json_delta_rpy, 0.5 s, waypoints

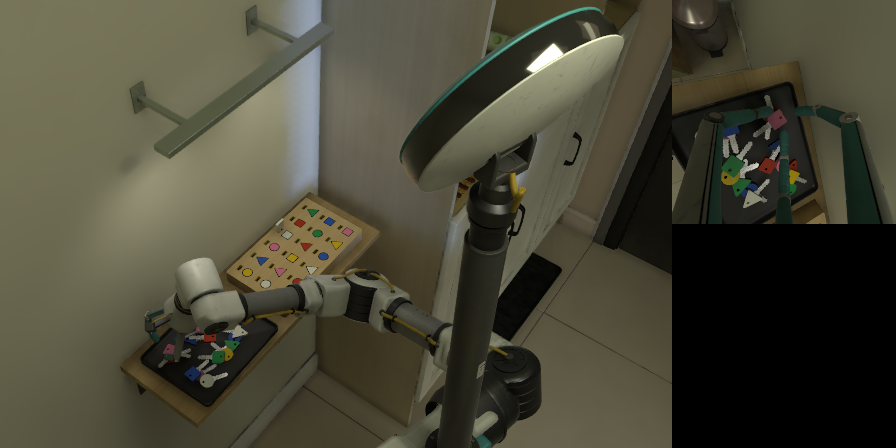R 638 194 42, 31 19 -93, 86 -48 19, 38, tips 0 -26 200, 22 12 199, -22 13 199. Base. Camera -318 538 1514, 51 -43 -74, -62 -78 3

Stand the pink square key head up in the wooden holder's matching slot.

{"arm": {"position": {"x": -0.2, "y": -0.5, "z": -15.0}, "rotation": {"roll": -0.3, "pitch": 1.0, "yaw": 0.5}, "thumb": {"thumb_x": 0.0, "thumb_y": 1.5, "thumb_z": 0.0}, "index": {"index_x": -0.3, "index_y": 0.0, "index_z": 0.1}, "middle": {"middle_x": 0.3, "middle_y": -0.3, "middle_z": -0.1}}}
